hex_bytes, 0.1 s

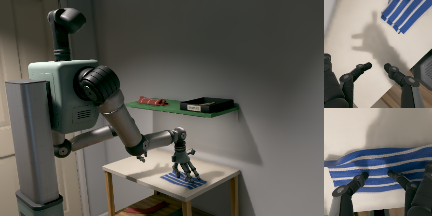R 66 683 1690, 2 100 2, 63 0 -78, 44, tips 0 -32 145, 23 102 129, 0 30 146, -23 102 129. L -138 604 1819, 30 92 27, -24 34 -91, 28, tips 0 23 145, 23 -102 129, 0 -22 146, -23 -103 129. Base. Camera 701, -1 18 98, 100 6 0

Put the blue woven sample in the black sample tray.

803807816800800800A5F800800800800800800800800800800800800800800800800800800C72800800800800800800800800800800800800800800800
